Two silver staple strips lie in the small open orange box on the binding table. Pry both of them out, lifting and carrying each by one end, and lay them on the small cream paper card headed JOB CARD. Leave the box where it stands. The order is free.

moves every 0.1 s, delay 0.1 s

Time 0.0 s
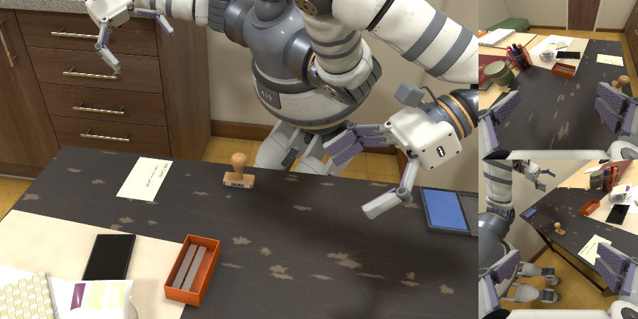C538 R450588452564554445424532443120e416587544 L536595361419555481482507598120e526539401

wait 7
L499502502502501500500
L497504505504502500500
L494507509507504499500
L492509513511506498500e498501500
L490511518515507498500e498501500
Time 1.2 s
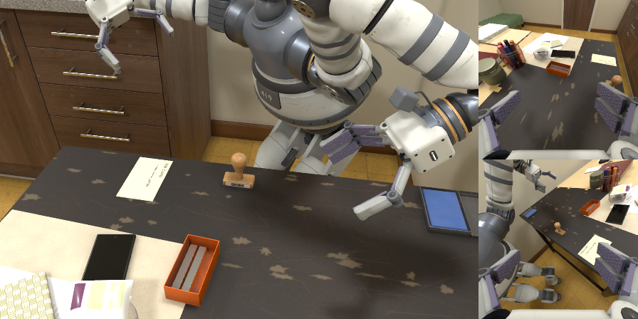C538 R449588452564554445424532443120e416587544 L534598365419558491487497599120e525540400

L490513523518509497500e497502500
L490515527520511495500e496503499
L491514531523513494500e495503499
L494513534525515492500e495504498
L497512538527517488500e493505499
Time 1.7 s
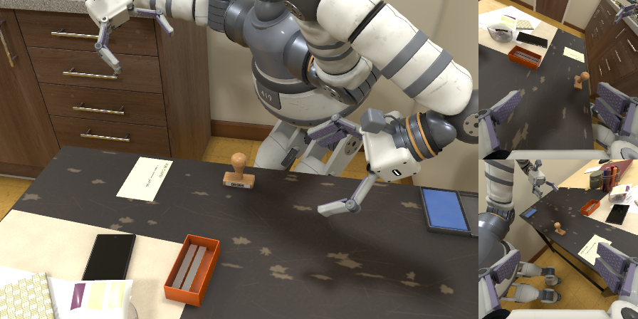C538 R450588452564554445424532443120e416587544 L528606380426560532505459591120e523541400

L502510540529519485500e492506499
L507506539529521483500e492506498
L513502537529523480500e492506498
L519498533528526476500e491507499
L525495526525529473500e490508500
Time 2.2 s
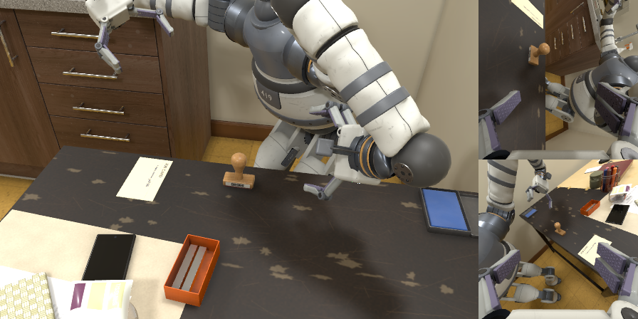C538 R450588452564554445424532443120e416587544 L532608399463548579513418556120e520544399

L529491516522533470500e489508500
L530488504518537469500e489508500
L528488492515541471500e488508501
L521489484515545481500e488508503
L509493483521545500500e490505505
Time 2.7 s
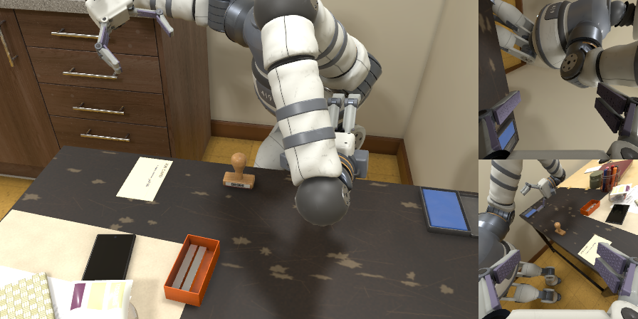C538 R449588452564554445424532443120e416587544 L547603402549511587489402518120e513549399

L497498487534542517500e492501507
L489501491545537525500e494498508
L484503492552535525500e494498509
L479505491555535522500e495497510
L474506491556536517500e496496510
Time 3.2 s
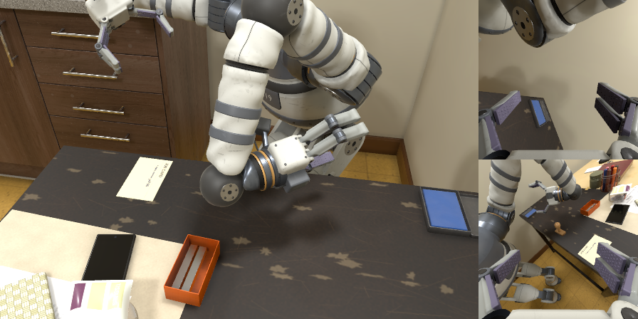C538 R449588452564554445424532443120e416587544 L541603395595494530515424436120e509549404

L468507492556538512500e497495510
L462507494555540506500e497495510
L456507497553542500500e498495511
L451507502550543497500
L450509506541539503500e509494497
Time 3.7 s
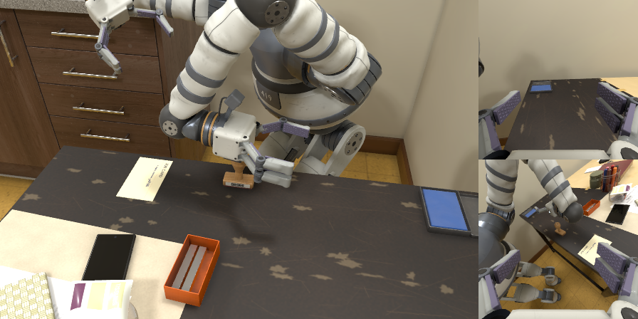C538 R449588452564554445424532443120e416587544 L519607393588513455453514413120e508546409

L454512507529524521500e524496475
L463511503520504537500e538501457
L470505498514487544500e546507451
L473497494512478544500e549513454
L476489490512475542500e551518459
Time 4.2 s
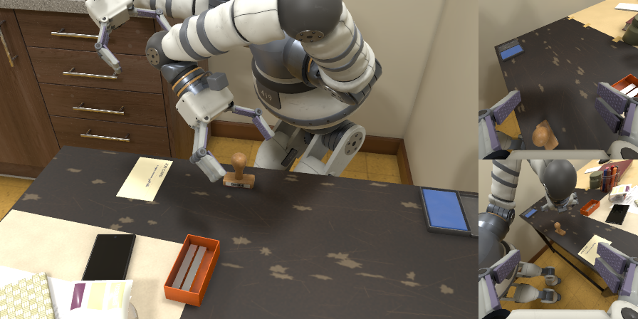C538 R449588452564554445424532443120e416587544 L498610393554574461438503421120e527548391

L480482484512473540500e552521464
L485476478512470538500e552523470
L490474473510466537500e551527475
L495479469506461534500e547531479
L498490469501458528500e536529485
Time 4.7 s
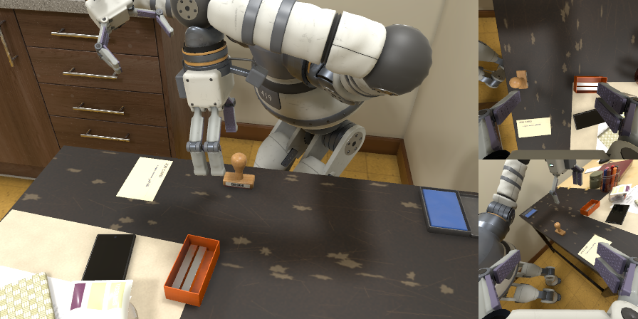C538 R450588452564554445424532443120e416587544 L491598381502600491495491401120e554561376

L499501474497459520500e524523490
L498506480496463515500e515519493
L497506484496466514500e511515495
L498506486496469513500e510514496
L498504487497472513500e509512497
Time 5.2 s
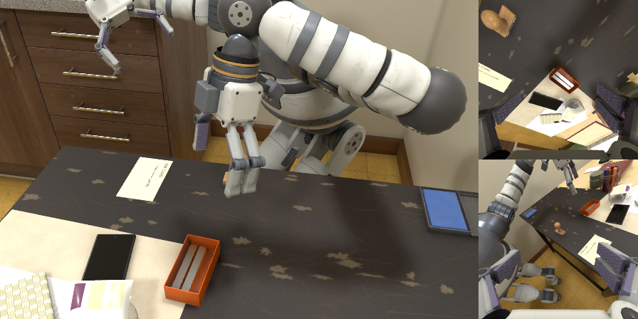C538 R450588452564554445424532443120e416587544 L490599370481595477561493421120e562571373

L498502488498475513500e509510498
L498501489498477513500e509510498
L499500491499479513500e508508499
L499499492499483512500e508508499
L500499493499485511500e507508499
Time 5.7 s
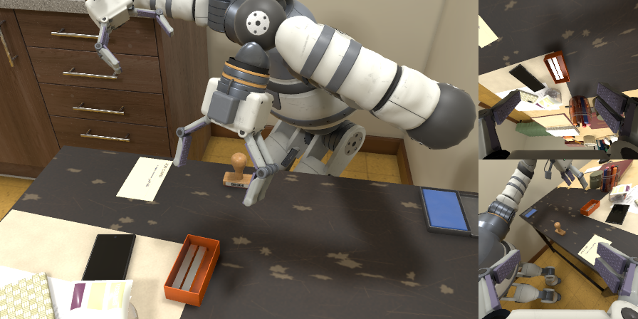C538 R449588452564554445424532443120e416587544 L489600365471589464587509452120e567575372

L500499494500487509500
L500499495500489508500
L499499496500491507500
L500499497500494505500
L500499498500497503500
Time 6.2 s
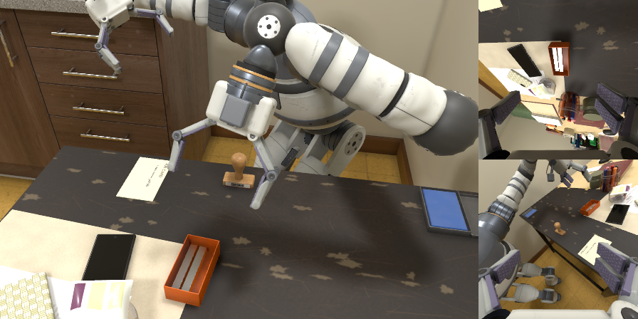C538 R449588452564554445424532443120e416587544 L489599362466584457593522470120e569577372

hold
L500500500500499500500
hold
hold
L495509494505500496460
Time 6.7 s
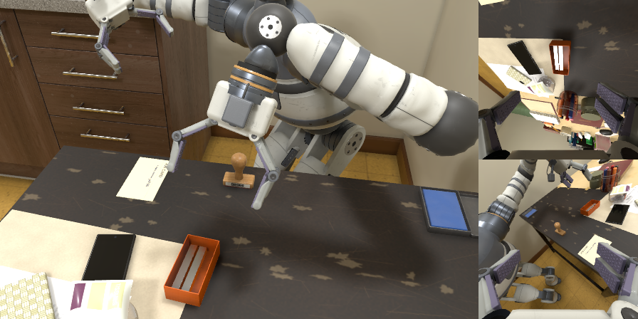C538 R449588452564554445424532443120e416587544 L489599362466584457593523471120e569577372

L490518489510500492460
L488522486512500490460
L488521486512501490500
L488521486512501490500e475502497
L488521486512500490500e472502498
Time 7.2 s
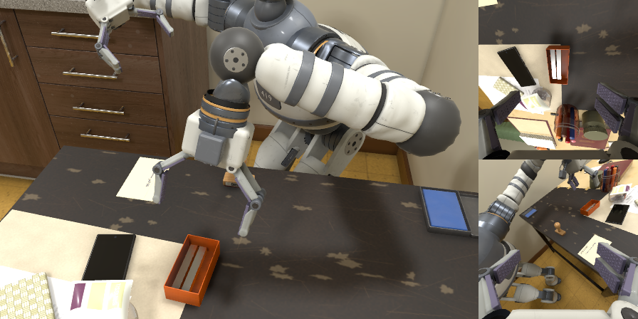C538 R450588452564554445424531443120e416587544 L484610355482596477596512474120e558577370

L489522486511500491500e472503499
L490522487511500491500
L492523490511500491500
L494523494509500491460
L497515497505500495460
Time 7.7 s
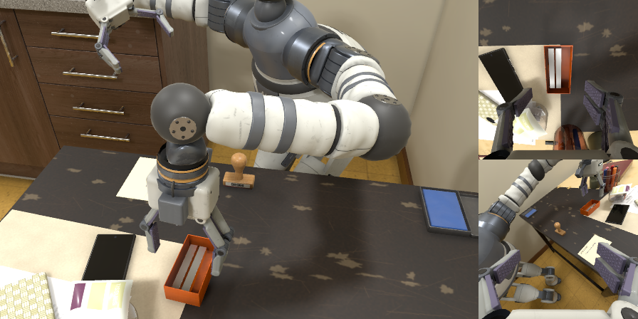C538 R449588452564554445424532443120e416587544 L479622349499600499597501476080e542579370

L499505499501500499460
L500500500500500500460
L500500500500500500460
L500500500
hold
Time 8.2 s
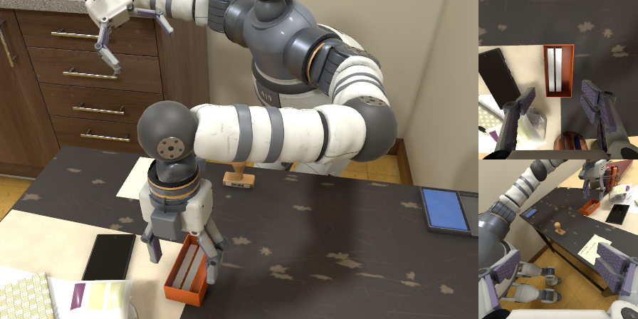C538 R449588452564554445424532443120e416587544 L479623348500600500597500476079e541579370

hold
L500500500500500500460
L500500500500500500460
hold
hold
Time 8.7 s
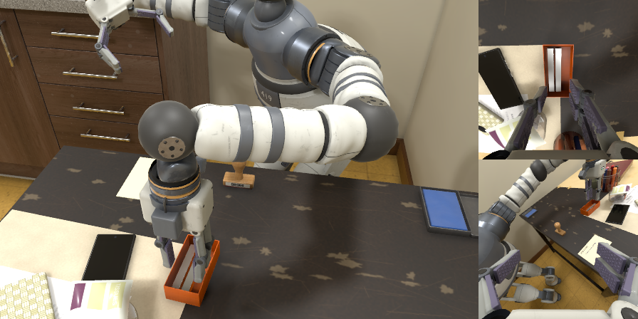C538 R450588452564554445424532443120e416587544 L479623348500600500597500476037e541579370

hold
hold
hold
L497504500
L494507500
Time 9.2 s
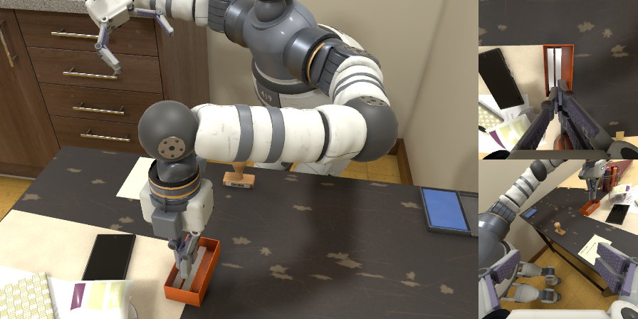C538 R450588452564554445424532443120e416587544 L478624348500600500597500476000e541579370

L496508500
L499509500
L500515500500501500500
L500520500
L500517500
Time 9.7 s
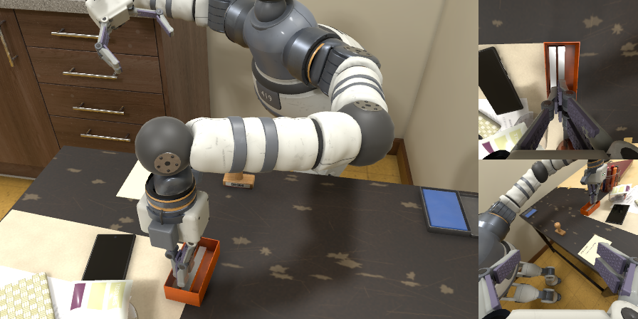C538 R449588452564554445424532443120e416587544 L477631348500600500597500475000e540582370

L500511500
L500506500
L500504500
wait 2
L500502500500500500514
hold
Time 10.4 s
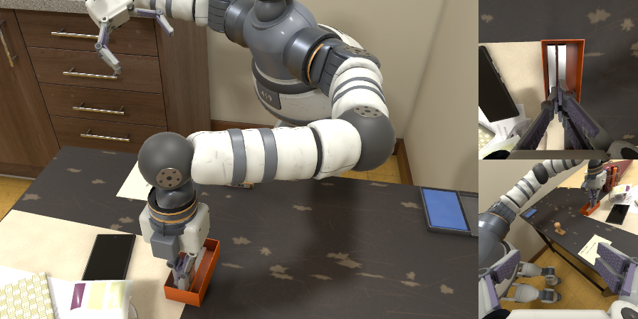C538 R450588452564554445424532443120e416587544 L477634349500600500597500475000e541583370

hold
hold
L501503499
hold
L501502500
L501498500
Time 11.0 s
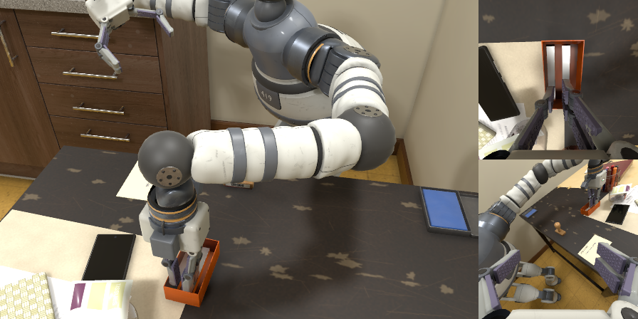C538 R450588452564554445424532443120e416587544 L477633348499600500597501475014e541583370

L502497499500500499500e500501500
L504497499499500498500e500501500
L505499499499500497500e500501500
L506500498499500497500
L505500498
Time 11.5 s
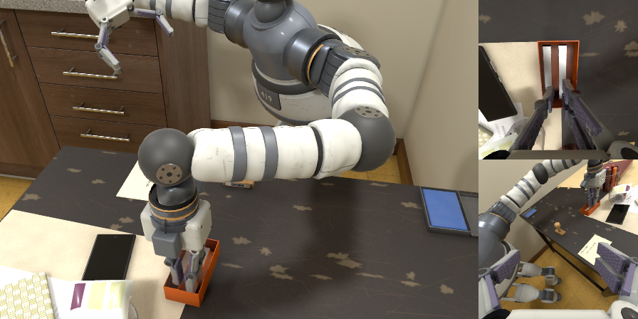C538 R450588452564554445424531443120e416586544 L479632348503600499597497475014e541583370

L503501499500500499500
hold
hold
hold
L501501500
L501502500
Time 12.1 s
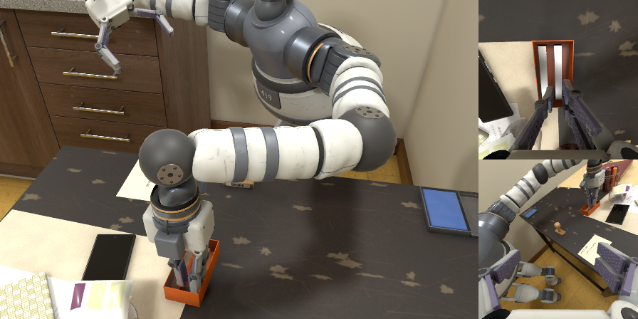C538 R449588452564554445424532443120e416587544 L480632348504600499597496475014e541583370

L500503499500499499500
L499504500499499498500
L499504500499500497500
L500503500499500497500
L500503500
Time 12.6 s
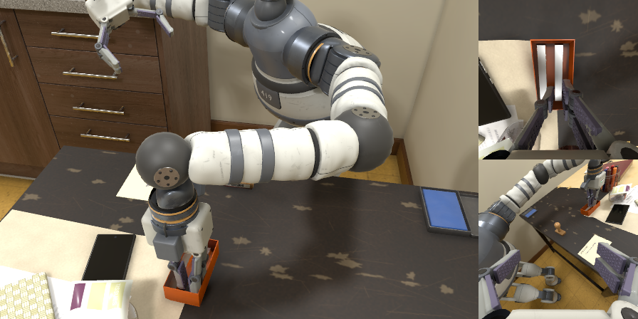C538 R449588452564554445424532443120e416587544 L480634348507600498597493476014e539583370

hold
hold
hold
hold
L500500500500500500495
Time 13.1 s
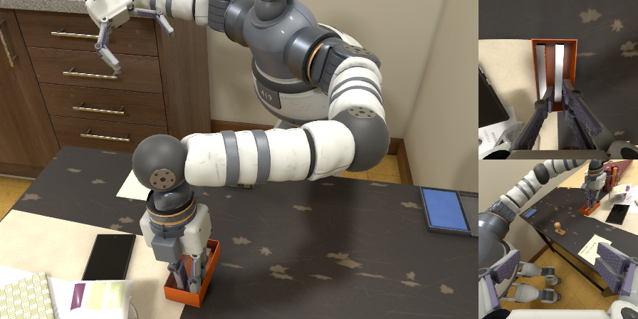C538 R450588452564554445424532443120e416587544 L480635348508600498597492476014e539583370

hold
hold
hold
hold
hold
L500499500500500500496
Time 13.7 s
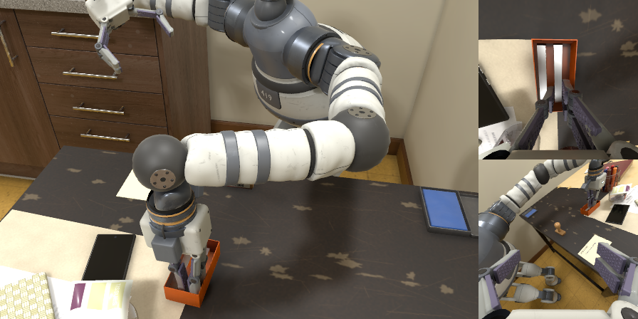C538 R449588452564554445424532443120e416587544 L480635348508600498597492476012e539583370

L500496500
L500492500
L500488500
L499483500
L500477500
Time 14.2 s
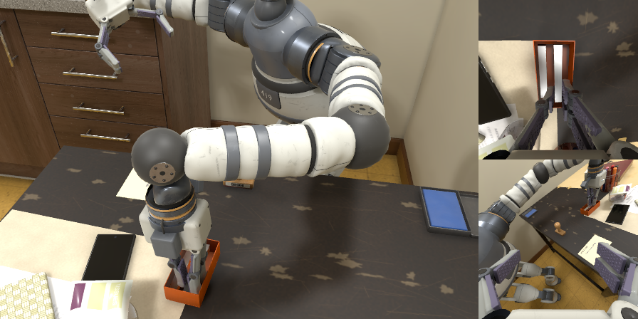C538 R449588452564554445424532443120e416587544 L480631348508600498597492476012e539581370

L499474501498500501500
L498476504493501506500
L496478507489501511500
L495478510488501514500
L492479513489501514500
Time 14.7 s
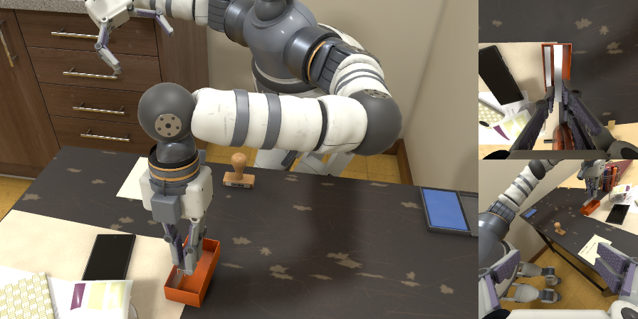C538 R450588452564554445424532443120e416587544 L479618350497599485597499476012e546576371

L491481517490501514500
L490484521491501515500
L488485525491501516500
L485486529493501515500
L482489536497501513500
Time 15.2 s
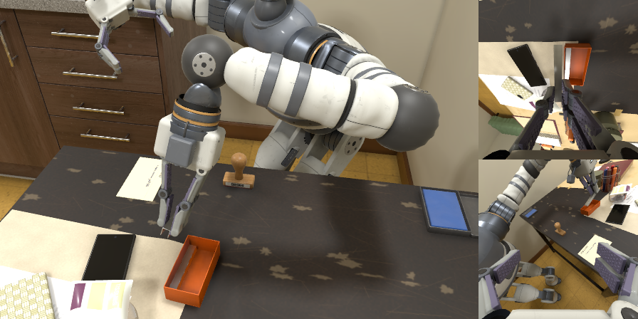C538 R450588452564554445424532443120e416587544 L473608361470589466594521472012e554574371

L481493543501501511500e491497501
L479498547505502507500e482498501
L479503547508502503500
L480508546510501499500
L482512542511500495500
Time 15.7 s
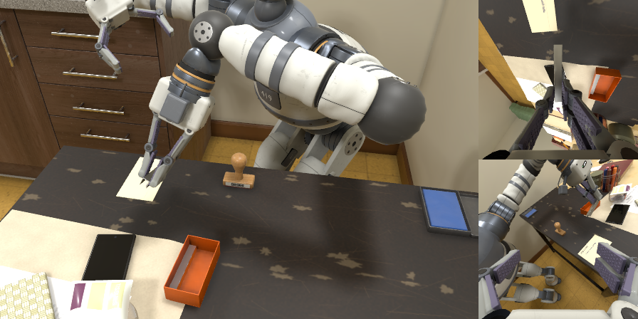C538 R450588452564554445424532443120e416587544 L462607384457586471589535472012e544571372

L485515536511500489500
L488517530511499486500
L491518524510499484500
L493519520508499484500
L494520517507499484500
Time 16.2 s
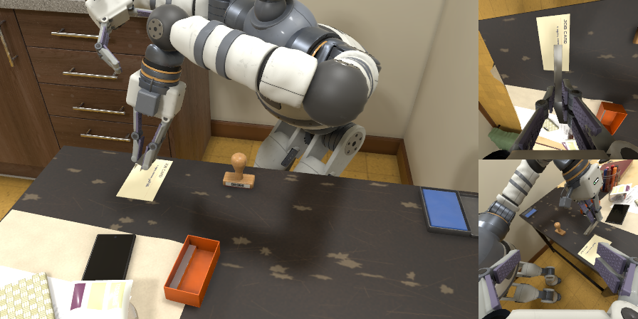C538 R450588452564554445424532443120e416587544 L455615400479597488596519479012e525569378

L495521514506499483500
L497522511506499483500
L498519508504499486500
L499510504
L500502501500500498500
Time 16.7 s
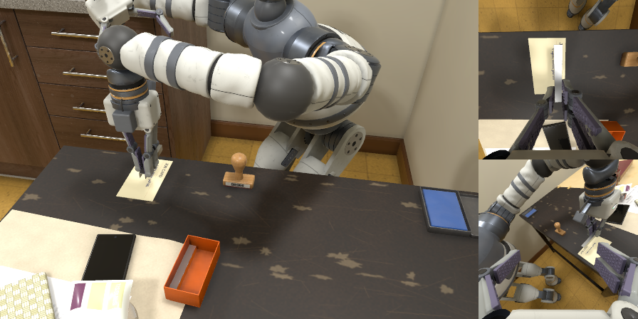C538 R449588452564554445424532443120e416587544 L452626407507600499598493482012e512572384

hold
hold
L499513500
L499524500e499513496
L499522499e498515496
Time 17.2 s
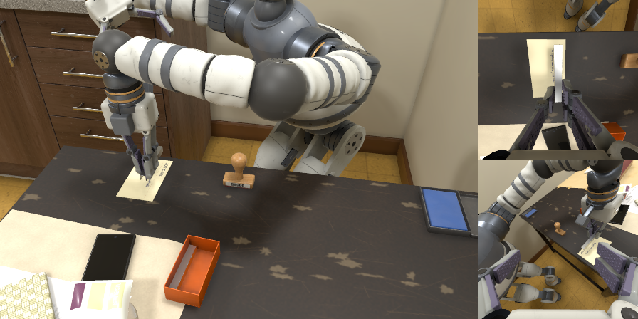C538 R450588452564554445424532443120e416587544 L452629407508600498598492482012e511574384

L500514499e500509497
L500508501
L500505500
L500502500
hold
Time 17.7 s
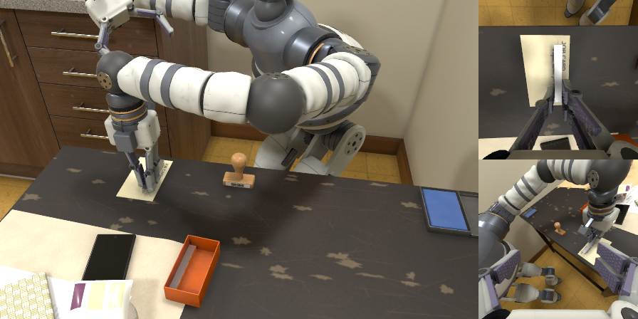C538 R449588452564554445424532443120e416587544 L452635407508600498598492482012e511577383

hold
L500501500500500500510
L500501500500500500504
L500495500
L500485500
L500477498499500504500
L501475495497501511500
L502475490496501516500
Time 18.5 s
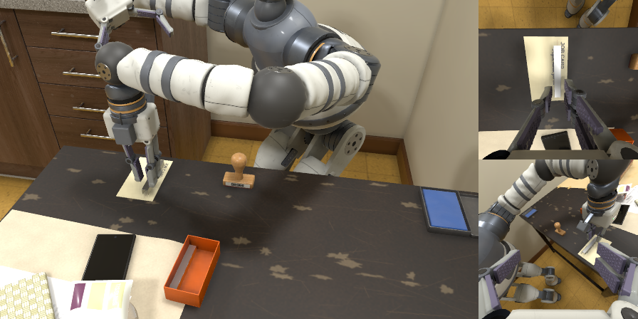C538 R449588452564554445424532443120e416587544 L452628406503600497598497482016e515572382

L503476487495501517500e529492486
L504478483494501516500e531495486
L505478478493501516500e534497486
L508479471492501515500
L510481464491501513500
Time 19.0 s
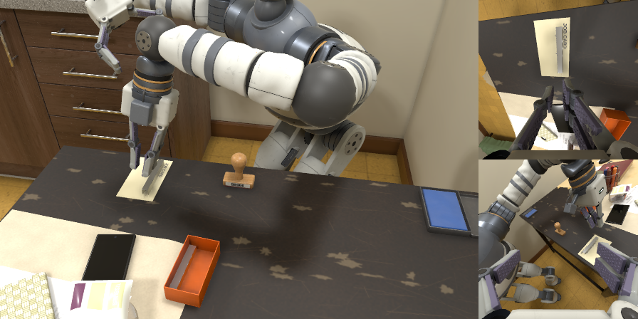C538 R449588452564554445424532443120e416587544 L455616397472595485595524478016e533569375

L512484458491501508500
L515488453492500502500
L516495451495499496500e519506495
L517501450498499493500e514510495
L516507455501500490500
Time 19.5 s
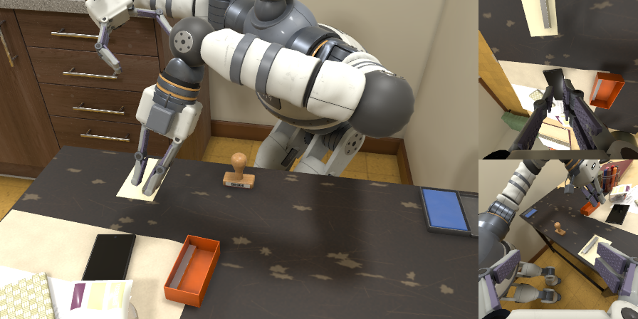C538 R450588452564554445424532443120e416587544 L463610373466590474593527474016e547572372

L514511461505500486500
L512516467509500485500
L510519473511500485500
L508522479511500486500
L505525485512500486500
